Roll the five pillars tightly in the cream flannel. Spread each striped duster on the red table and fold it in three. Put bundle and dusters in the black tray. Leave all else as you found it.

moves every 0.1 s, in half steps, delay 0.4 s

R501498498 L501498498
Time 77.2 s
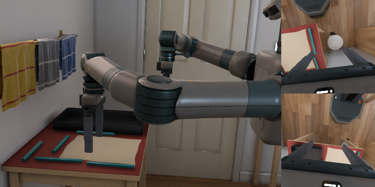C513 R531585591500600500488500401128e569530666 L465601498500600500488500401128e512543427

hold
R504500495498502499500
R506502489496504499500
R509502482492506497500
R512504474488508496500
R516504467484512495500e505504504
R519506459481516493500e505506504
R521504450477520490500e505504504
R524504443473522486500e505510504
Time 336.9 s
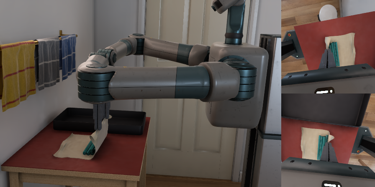C513 R465606585500600500599500489002e500529662 L461606548500600500401500511002e473541464

L500498500
hold
hold
hold
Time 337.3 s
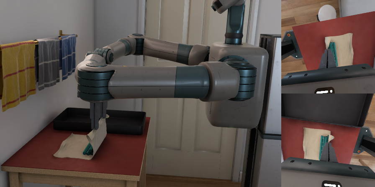C513 R463606585500600500599500489002e499529661 L459606549500600500401500511002e472541465

hold
hold
hold
hold
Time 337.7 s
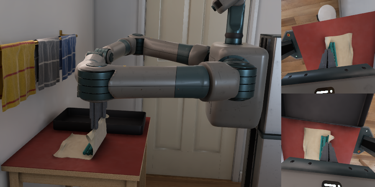C513 R463606585500600500599500489002e499529661 L459606549500600500401499511002e472541465

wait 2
R497500500 L497498500
R490502500 L492500501
R484504501 L484502501
R479504501 L479504501
R476504502 L476506502
R475506503 L475506503
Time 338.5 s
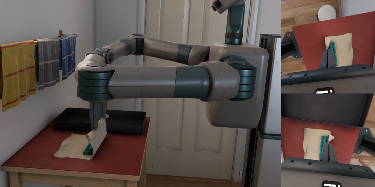C513 R462606585500600500599500489002e499529661 L458606549500600500401499511002e472541465

R475508503 L475508503
R475508503 L475508503
R476510502e493502487 L476510502
R476510502e493502487 L476510502
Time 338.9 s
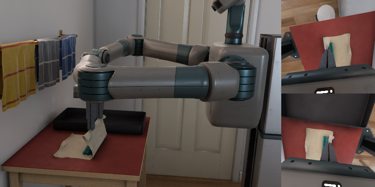C513 R458607586500600500599500489002e498531660 L454607549500600500401500511002e472542466

R476512502e491510485 L476512502
R478514503e493514489 L476514502
R478516503 L479516501
R480518503 L480518503
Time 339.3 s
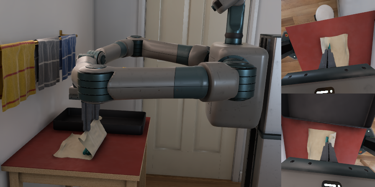C513 R454609586500600500599500489002e498532659 L450609550500600500401500512002e472543467

R482518501 L483518502
R483518502 L482518501
R480516503 L482516501
R480514503 L480514503
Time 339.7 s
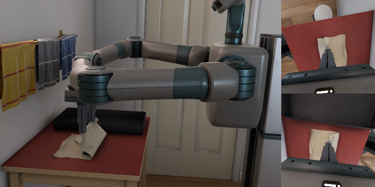C513 R450611586500600500599500489002e497533657 L446611550500600500401500511002e472544468

R482508501 L482508501
R486504502 L486504502
L492500501
R497498500
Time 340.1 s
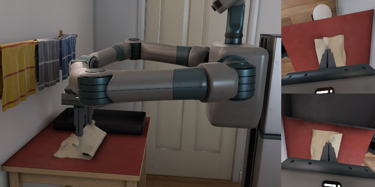C513 R446615587500600500599500489002e496535655 L442615551500600500401500512002e471547470

hold
hold
hold
hold
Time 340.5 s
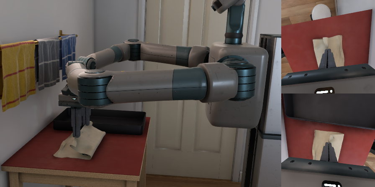C513 R444616587500600500599500489002e495536655 L440616551500600500401500511002e471547471

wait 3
R500498500 L500498500
R497500500 L497498500
R493500499 L493500499
R492500501 L490500500
R492500501 L492500501
R494500501 L494500501
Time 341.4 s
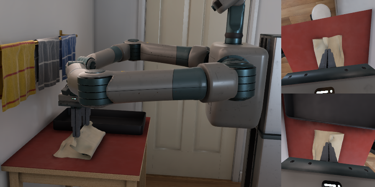C513 R444616587500600500599500489002e495536654 L440616551500600500401499511002e471547471

hold
hold
hold
hold
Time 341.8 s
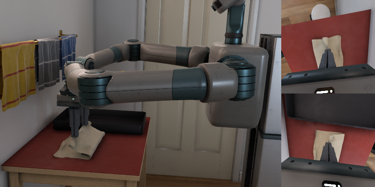C513 R442616587500600500599500489002e495536654 L438616551500600500401500511002e471547472

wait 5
R508492499 L508492499
R517486498 L517486498
R528478496 L528478496
R536472495 L536472495
R544470496 L544470496
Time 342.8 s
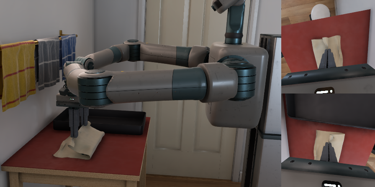C513 R442616587500600500599500489002e495537654 L438616551500600500401499511002e471547472

R546472495 L548472494e501486488
R549476495 L549476492e501482488
R551480494e509482512 L551480494e505486486
R553484493 L553484493
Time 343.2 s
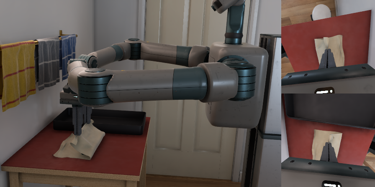C513 R446613587499600500599501489002e495535655 L442613551499600500401499512002e471546470

R553486493 L553486493
R553490493 L553490493
R552492495 L552492495
R545494494 L545496494
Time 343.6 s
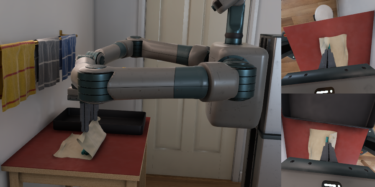C513 R454609586499600500599501489002e497532658 L450609550499600500401499512002e472543467

R535496497 L535496497
R522498497 L522498497
L511498499
hold
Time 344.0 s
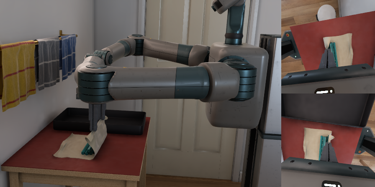C513 R462608585499600500599501489002e499530661 L459608549499600500401499511002e472542465

R503498500
hold
hold
hold
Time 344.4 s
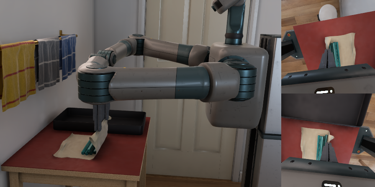C513 R466608585500600500599500489002e500530662 L462608548500600500401500511002e473543464

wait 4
R514502498 L514502498
R528508496 L528506496
R545514494 L545514494
R556520493 L556522493
R561530494 L561532494
R561540494e501522506 L561540494
R555546494e499526502 L555546494
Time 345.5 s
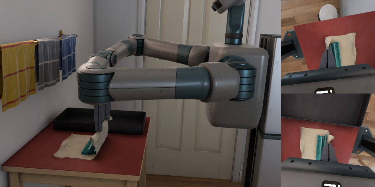C513 R467608584500600500599500489002e500530662 L463608548499600500401499511002e473543463

R552550495e499528502 L551550494
R548554494e497534498 L548554494
R542558495 L542558495
R535560494 L535562497
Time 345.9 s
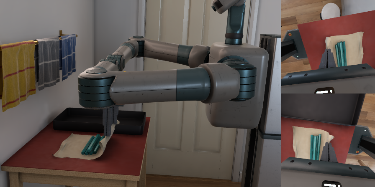C513 R476613583499600500599501489002e500533664 L473613547499600500401499511002e473546462

R531564496 L530562498
R522554497 L522554497
R516542499 L514542498
R508524499 L508524499
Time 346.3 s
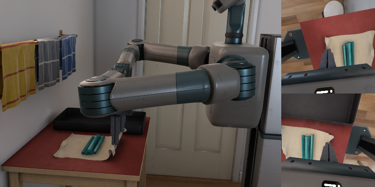C513 R484622582500600500599500489002e500537664 L480622546499600500401499511002e474552462

L506512499
hold
hold
hold
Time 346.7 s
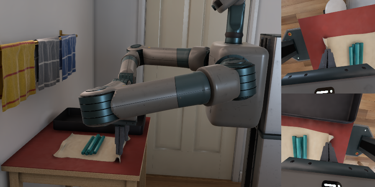C513 R488632582500600500599500489002e500545663 L484632546500600500401500511002e475559462

L501498498
hold
hold
hold
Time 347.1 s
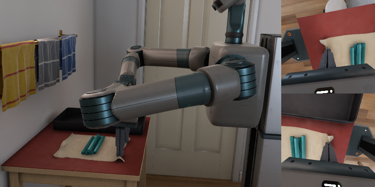C513 R488633582500600500599500489002e500545663 L484633546499600500401499511002e475559462

R503500500500500500510 L502498501500500500510
R503500500500500500507 L502500501500500500507
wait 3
R504498498 L506498499
R508498499500500500509 L510500497500500500509
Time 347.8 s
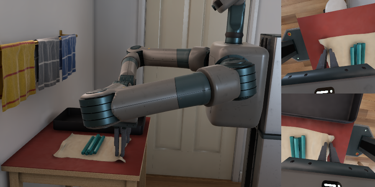C513 R488633582500600500599500489007e500545663 L484633546500600500401500511010e475560462

R511498499 L512500497
R513498500500500500507 L514500498500500500508
R514498498 L514500498
R514500498500500500508 L514500498500500500508
R514500498 L514500498
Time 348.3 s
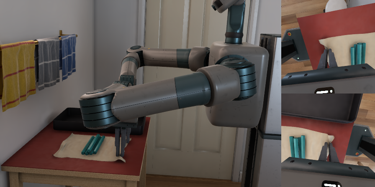C513 R489633582500600500599500489017e500545663 L485633546500600500401500511017e475560462

R514498498500500500508 L514500498500500500508
R514498498 L514500498
R512498497 L514498498
R510490497 L511490499
